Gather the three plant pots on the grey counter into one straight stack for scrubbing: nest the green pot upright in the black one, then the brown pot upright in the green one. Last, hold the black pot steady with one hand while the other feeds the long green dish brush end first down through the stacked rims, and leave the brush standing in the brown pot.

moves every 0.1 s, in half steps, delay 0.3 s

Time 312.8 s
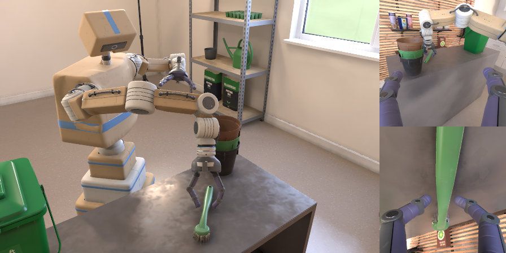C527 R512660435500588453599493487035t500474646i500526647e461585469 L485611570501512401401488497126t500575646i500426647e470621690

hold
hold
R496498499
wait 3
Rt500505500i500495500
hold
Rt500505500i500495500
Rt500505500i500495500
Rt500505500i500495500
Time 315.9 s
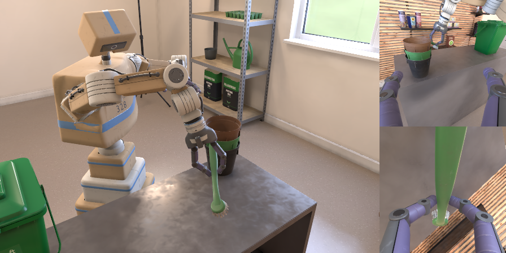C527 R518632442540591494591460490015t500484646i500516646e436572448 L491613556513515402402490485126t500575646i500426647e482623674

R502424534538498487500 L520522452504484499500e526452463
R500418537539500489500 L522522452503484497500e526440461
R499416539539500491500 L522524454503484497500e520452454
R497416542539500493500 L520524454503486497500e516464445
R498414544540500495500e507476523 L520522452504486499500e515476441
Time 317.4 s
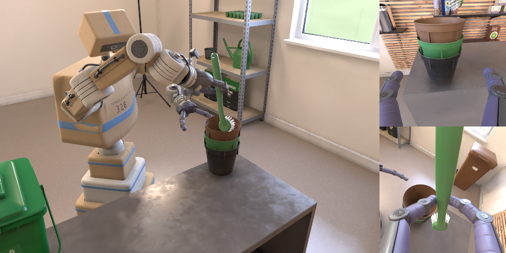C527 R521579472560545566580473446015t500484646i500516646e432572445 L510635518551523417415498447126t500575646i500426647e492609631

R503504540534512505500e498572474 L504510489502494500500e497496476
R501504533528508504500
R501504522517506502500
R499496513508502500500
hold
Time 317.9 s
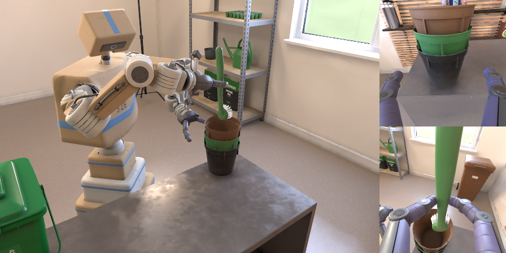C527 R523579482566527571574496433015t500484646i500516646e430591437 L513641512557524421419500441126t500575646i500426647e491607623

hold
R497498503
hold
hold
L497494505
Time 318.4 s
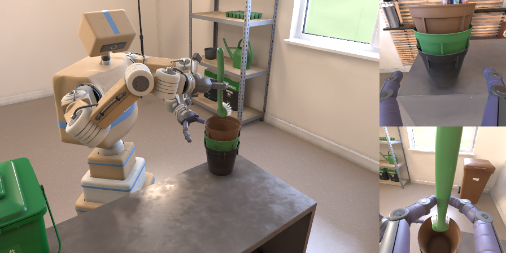C527 R523579483567523571573500431015t500484646i500516646e429593436 L513641512557524422419500441126t500575646i500426647e491607623

hold
hold
hold
L511506483e496494481
L523514466e489488459
L534520449e480486441
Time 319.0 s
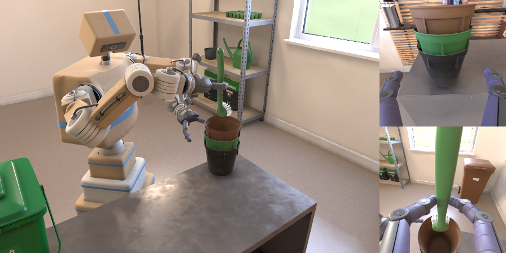C527 R523579484567523571573500432015t500484646i500516646e429593436 L513640513557524422419500441126t500575646i500426647e491607623

L537522446e475488434
L535520447e471496435
L532518452
L528512459
L523512466
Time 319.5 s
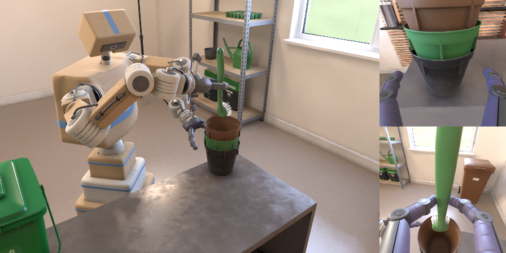C527 R523579483567523571573500432015t500484646i500516646e429593436 L520646502557524422419500441126t500575646i500426647e486604609

L512504483e487526480
L503500495e495518495
Le499510496
hold
hold
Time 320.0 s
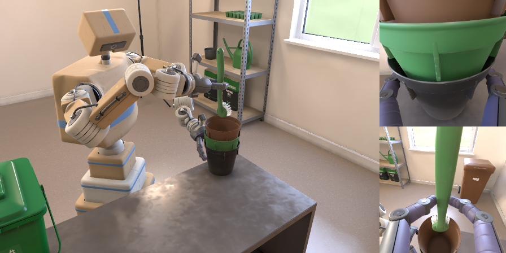C527 R523579483567523571573500432015t500484646i500516646e429593436 L526649493557524422419500441126t500575646i500426647e483609602

Lt500495500i500505500
hold
Lt500495500i500505500
Lt500496500i500504500
Li500504500
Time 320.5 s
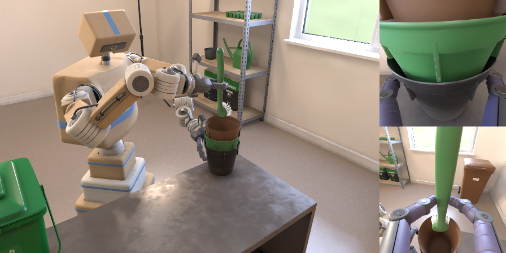C527 R523579484567523571573500432015t500484646i500516646e429593436 L526649493557524422419500441126t500571646i500429647e483609602

Lt500497500i500504500
Lt500497500i500504500
Lt500497500i500504500
Lt500499501i500504501
Lt500496502i500509502
Lt500492502i500515503
Li500514502
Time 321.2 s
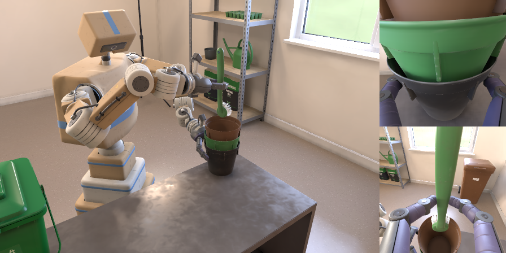C527 R523579483567523571573500432015t500484646i500516646e429593436 L527649493557524422419500441112t500565646i500436647e483609602

R497500505 Lt500490501i500514501
R497522503498500500500
R494546501
R492564500496500501500 Li500514502
R492572500496500501500
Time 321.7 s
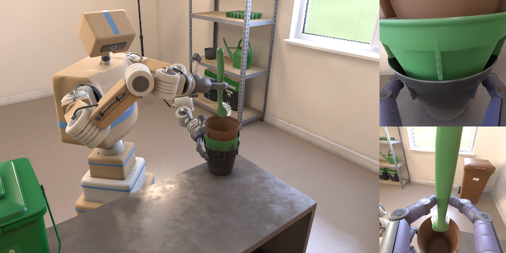C527 R523579484567523571573500432015t500484646i500516646e429594436 L526649493557524422419500441109t500564647i500439647e483609602

R492574500496500501500
R492568500497498503500
R492558500497498503500
R494554501497500503500
R494546501
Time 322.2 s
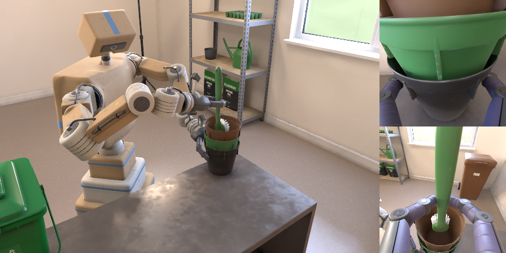C527 R522597483566526570573499431015t500484646i500516646e423603432 L526649493557524422419500441109t500563646i500438647e483609602

R494540501498500500500
R494532499496500501500
R496524501
R497512503e496500501
hold
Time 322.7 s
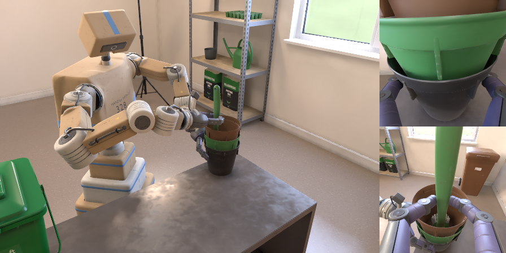C527 R521611482566528570573498432015t500484646i500516646e420608431 L526649493557524422419500441109t500563646i500438647e483609602

hold
R498498502
Rt500509497i500487496
Rt500503499i500496499
Rt500499500i500501500
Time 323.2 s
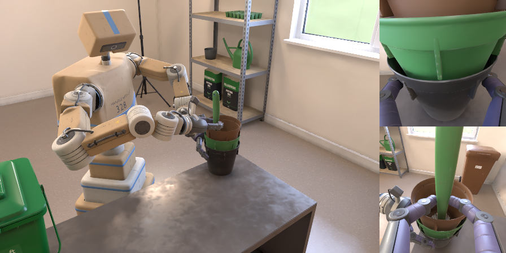C527 R520613482566529569573498432015t500484646i500516646e419607431 L526649493557524422419500441109t500563646i500438647e483609602

Rt500497500i500503500
Rt500495500i500504500
Rt500482500i500517500
Rt500473500i500527500
Rt500467500i500535500
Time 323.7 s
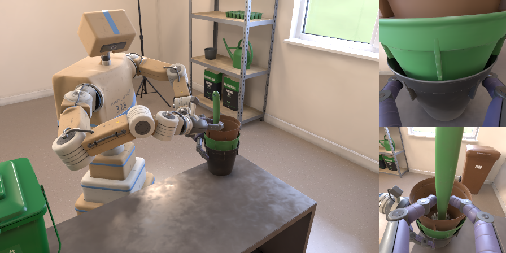C527 R521613482566529569573498432020t500482646i500518647e419607431 L526649493557524422419500441109t500563646i500438647e483609602

Rt500465500i500537500
Rt500474500i500531499
Rt500485500
Rt500494500
Rt500495499
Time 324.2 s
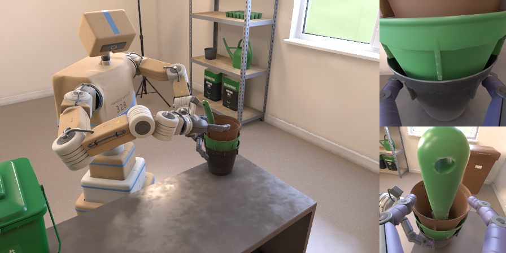C527 R521613482566529569573498432108t500437647i500561648e419607431 L526649493557524422419500441109t500563646i500438647e483609602

Rt500497499
Rt500499499
hold
R497494503
hold
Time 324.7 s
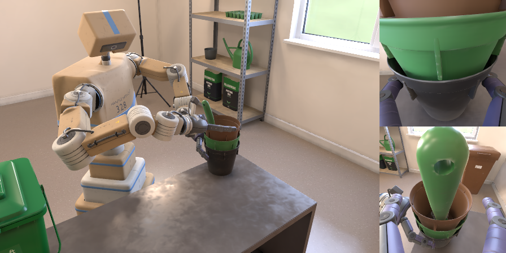C527 R521613482566529569573498432126t500425646i500574646e419607431 L526649493557524422419500441109t500563646i500438647e483609602

hold
R498496502
hold
hold
hold
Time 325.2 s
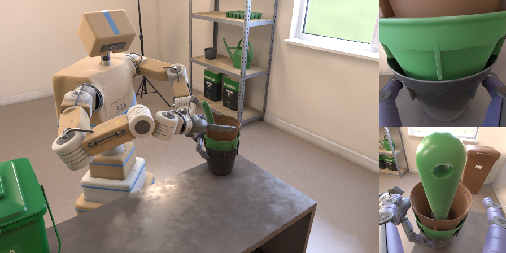C527 R520613482566529569573498432126t500425646i500574646e419607431 L526649493557524422419500441109t500563646i500438647e483609602

hold
hold
R499496504
hold
hold
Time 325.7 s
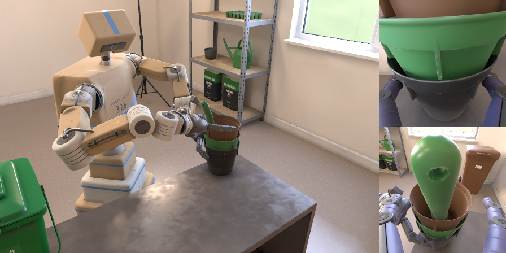C527 R521613482566529569573498432126t500425646i500574646e419607431 L526649493557524422419500441109t500563646i500438647e483609602

hold
hold
Re512518506
R499496504e520526508
Re525532511
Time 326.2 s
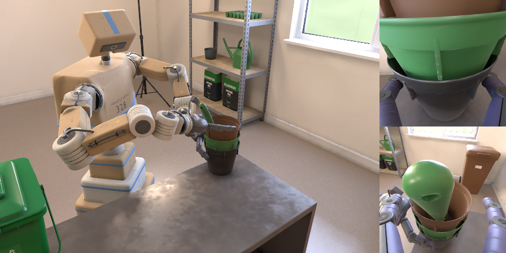C527 R521613482566529569573498432126t500425646i500574646e419607431 L526649493557524422419500441108t500563646i500438647e483609602

Re527528510
R497496503e525530513
Re530532516
R497496503e531532518 Lt500493501i500513502
R486492493500500502500e514516509 Lt500497501i500506501
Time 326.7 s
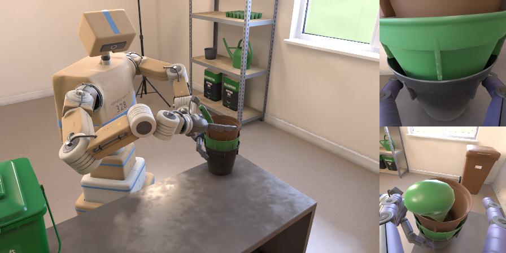C527 R521613482566529569573498432126t500425646i500574646e424615433 L526649493557524422419500441109t500563646i500438647e482609602

R472482476e491496496 Lt500501500i500499500
R451474456 Lt500502500i500497500
R435476439500502500500 Lt500504500i500495500
R438500453500510500500 Lt500509500i500489500
R455530482500518500500 Lt500508500i500491500
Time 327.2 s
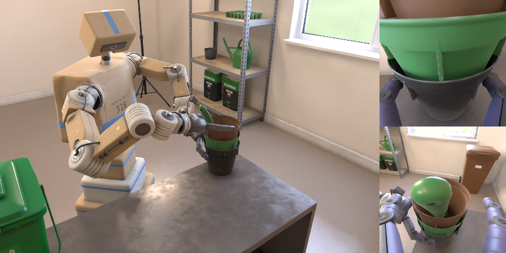C527 R517611479566530569573499432126t500425646i500574646e424617434 L527649493557524422419500441111t500565646i500437647e482609602

R469550507502524500500 L499496504t500506500
R478566528502528500500e436566508 L488488519t500503499
R484580538502534498500e459596526 L472478539
R489590543502538498500e466610541 L459466563500502500500t500499500
R490592545502540498500 L448452579t500498501e529434565
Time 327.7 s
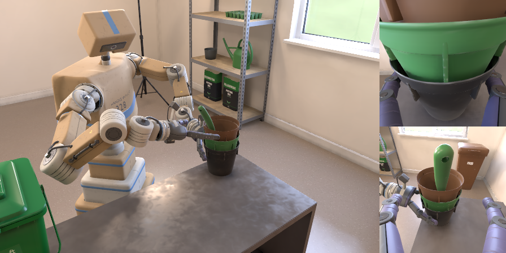C527 R506616471575529560563499422126t500425646i500574646e404624431 L526649493557524422419500441126t500576646i500426647e483608603

R490590545502540498500 L453444591505504503500e523422573
R489588543502538498500e473598570 L465440596512508508500e516420589
R492574539502534500500e474586576 L481428599519514512500
R495556530500526500500t500501501e483576578 L498428599526516515500
R496534517500516500500 L510428596528518516500
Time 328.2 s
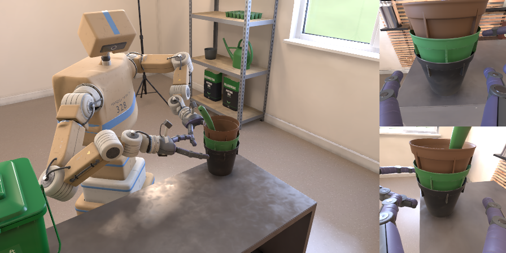C527 R504640481591526532533500406126t500423645i500574646e395651444 L516639511556527421418501443126t500572647i500426647e490592622

L515430593528520516500
R498500502 L515436583526518515500
L511448565522514514500
L505468540514508509500
L500486518
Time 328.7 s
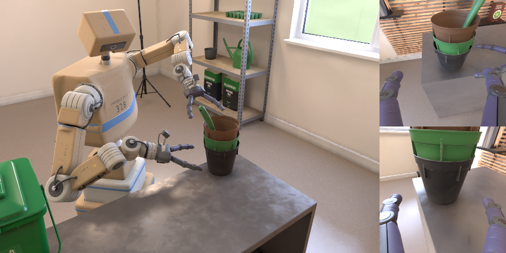C527 R503650486595526518518500402126t500425646i500574646e392662455 L516622535539549422410501456126t500575646i500426647e485573646

hold
hold
R518502506
R537506510
R554508512
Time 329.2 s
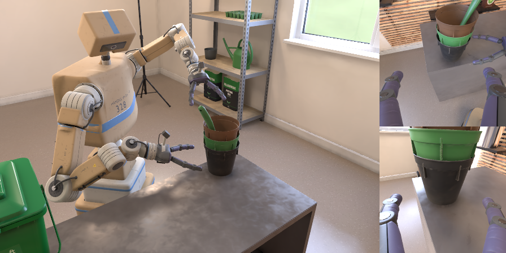C527 R503650486595526518518500402126t500425646i500574646e392662455 L517617542532557424408500460126t500575646i500426647e483570650

R558508513
R560508511 L498496502
R554508510
R545504510
R535500510
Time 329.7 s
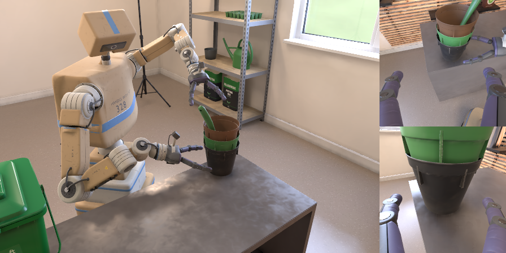C527 R515653488595526518518500402126t500425646i500574646e404666461 L517617542532557425408500460126t500575646i500426647e483570649

R520498508
R507496503
hold
hold
hold
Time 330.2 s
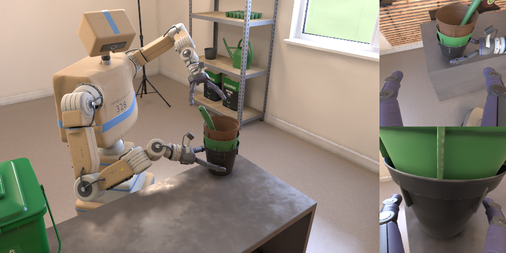C527 R525655490595526518518500402126t500425646i500574646e412667465 L517617542532557425408500460126t500575646i500426647e483570649

hold
hold
R498496500
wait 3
Rt500505500i500495500
hold
Rt500505500i500495500
Rt500504500i500495500
Ri500495500
Rt500503500i500496500
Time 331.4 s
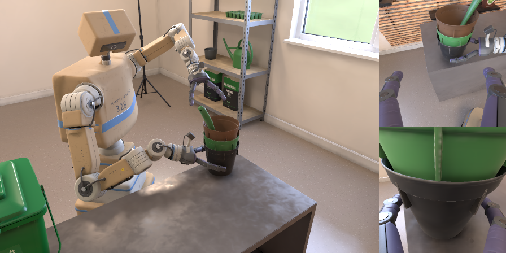C527 R525654490595526518518500402117t500433646i500566647e412667465 L517617542532557425408500460126t500575646i500426647e483570649

Rt500503500i500496500
Rt500503500i500496500
Rt500503500i500496500
Rt500503500i500496500
Rt500503500i500501500
Rt500503500i500501500
Rt500503500
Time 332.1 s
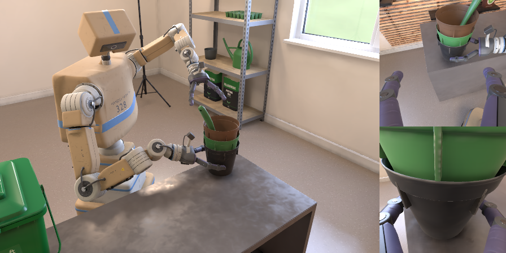C527 R525654490595526518518500402105t500438646i500560647e412667465 L517617542532557425408500460126t500575646i500426647e483570649

Rt500501500i500494501
Rt500504501i500488501
Rt500508501i500484501
R488496494
R471496480498500500500t500511501i500486501
R454496468498502500500
R442496460500504500500
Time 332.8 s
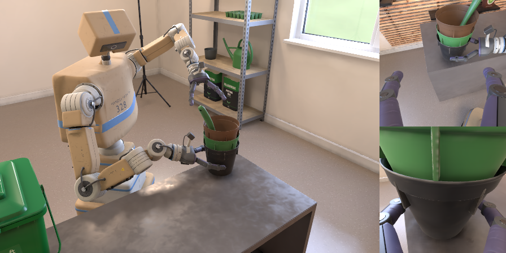C527 R524654490595526518518500402101t500440646i500558647e411667465 L517617542532557425408500460126t500575646i500426647e483570649

R439496458500506500500t500510501
R439496457498506500500
R439496458498506498500
R439496457500506498500
R439496457
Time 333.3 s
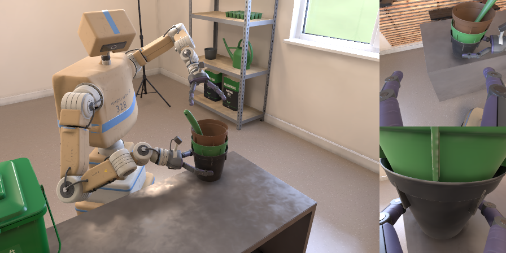C527 R511654479595527514515500401101t500440646i500558647e396664457 L517617542532557425408500460126t500575646i500426647e483570650

R441494458500504500500
R439494457498506500500
R439496458498506500500
R439496457500506500500
R439496458500506500500
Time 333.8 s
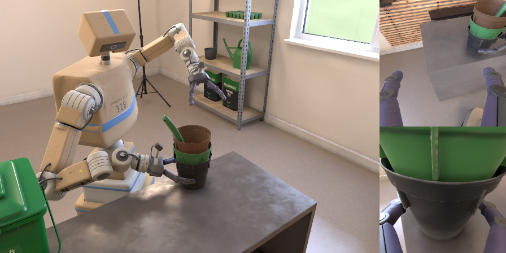C527 R495654467596526510511500401101t500440646i500558647e377658455 L517617542532557425408500460126t500575646i500426647e483570650

R439496457498506498500
R439496457498506498500
R439494457500506500500
R439494458500506500500
R444494460
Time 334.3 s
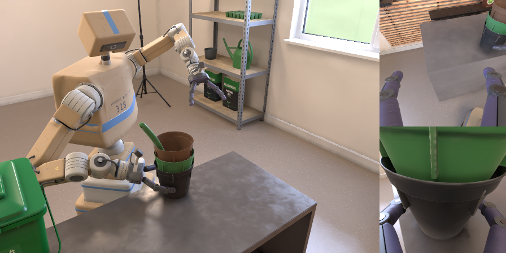C527 R480654456596526506506499400101t500440646i500558647e360652460 L517617542532557425408500460126t500575646i500426647e483570650

R451496466500504498500
R464496477500504500500
R481496490
hold
hold
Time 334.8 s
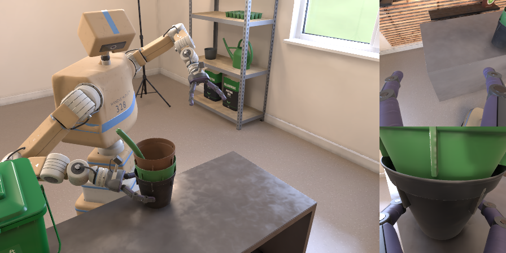C527 R467654446596526502502500400101t500440646i500558647e350647466 L517617542532557425408500460126t500575646i500426647e483570650

hold
Rt500505501i500493501
Rt500499500i500499500
Rt500498500i500502500
Rt500496500i500504500
Rt500490500i500510500
Rt500487500i500514500
R498498500t500491500i500510500
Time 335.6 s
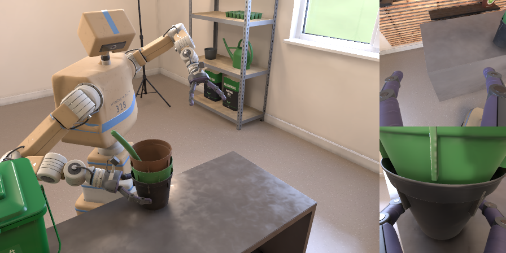C527 R467654445596526502502500400107t500437646i500561647e349647466 L517617542532557425408500460126t500575646i500426647e483570650

hold
hold
hold
R486494503
R468492503
R443488503
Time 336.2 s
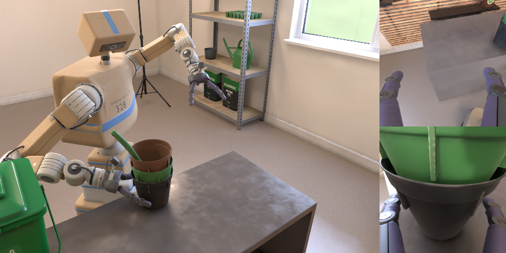C527 R467654445596526502502500400126t500425646i500574647e349647466 L517617542532557425408500460126t500575646i500426647e483570649

R424484501e459486554
R412482502e466498567
R410482502e477506569
R418482502e485508559
R437486502e493508541
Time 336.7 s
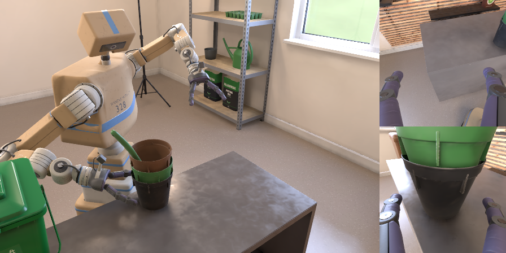C527 R452652445596527501501500400126t500425646i500574647e341644477 L517617542532557425408500460126t500575646i500426647e483570650

R459490501e499510525
R480494501e500504510
hold
hold
hold
